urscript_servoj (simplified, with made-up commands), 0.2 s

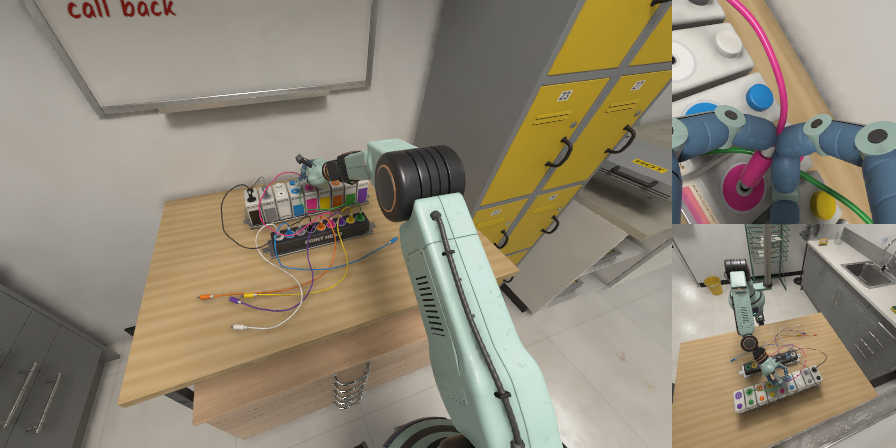R joints 5 47 69 85 30 -22, 797 59 146, 74 44 -51, 57 -81 13, 3, tips 0 -14 133, 2 2 133, -9 7 132. Torso joints 291. Base. Camera 49 185 647, 68 -23 -70, -32 -95 0
servoj([0.0827, 0.8165, 1.2096, 1.4819, 0.5290, -0.3858])
rq_move(250)
set_thumb([0.000, -0.014, 0.133])
set_index([0.002, 0.002, 0.133])
set_middle([-0.009, 0.007, 0.132])
set_torso([0.291])
set_base([0.000, 0.000, 0.0000])

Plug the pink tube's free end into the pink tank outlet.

servoj([0.0964, 0.8166, 1.1976, 1.3804, 0.5551, -0.2670])
rq_move(255)
set_thumb([0.000, -0.010, 0.131])
set_index([-0.003, -0.001, 0.129])
set_middle([-0.008, 0.004, 0.130])
set_base([0.000, 0.000, -0.0001])
